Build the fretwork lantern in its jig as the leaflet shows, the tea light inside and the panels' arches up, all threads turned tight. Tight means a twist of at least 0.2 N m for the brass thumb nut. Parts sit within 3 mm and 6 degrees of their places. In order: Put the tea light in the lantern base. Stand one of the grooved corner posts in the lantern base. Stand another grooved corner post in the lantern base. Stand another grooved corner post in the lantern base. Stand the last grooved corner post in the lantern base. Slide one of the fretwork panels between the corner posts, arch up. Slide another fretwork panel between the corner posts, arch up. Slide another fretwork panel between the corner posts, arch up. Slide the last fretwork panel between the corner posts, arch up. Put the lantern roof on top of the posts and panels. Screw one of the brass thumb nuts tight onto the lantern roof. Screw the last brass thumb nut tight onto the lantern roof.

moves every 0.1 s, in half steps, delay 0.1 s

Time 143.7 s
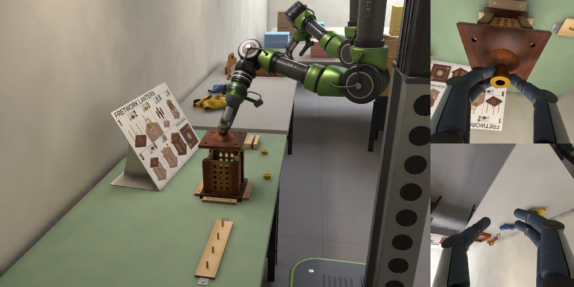C523 R589586714486587548410508458040t500471646i512528647m488528647e623567610 L502611550466594510476502403021t500519644i512480646m488481646e594568510

hold
L503512499498502499500
L502526501
L502534501497502501500
L501534498499502502500
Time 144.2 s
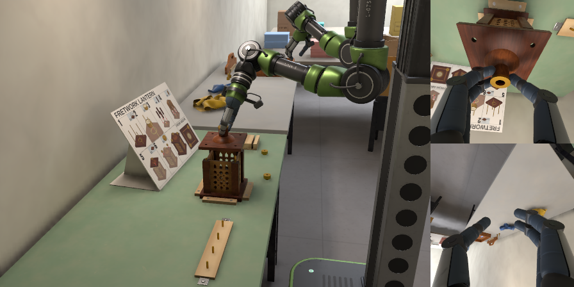C523 R589586714486587548410508458040t500471646i512528647m488528647e623567610 L502613550467594510476502403021t500519644i512480646m488481646e594568510

L501532498
L503528499
L503518499
hold
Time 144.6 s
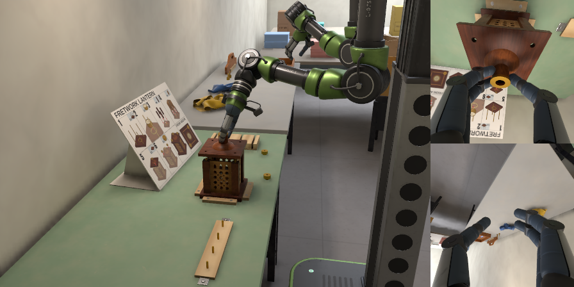C523 R589586714486587548410509458040t500471646i512528647m488528647e623567610 L502619550466594510475501403021t500519644i512480646m488481646e595568510

hold
hold
hold
L503512499
L503526499
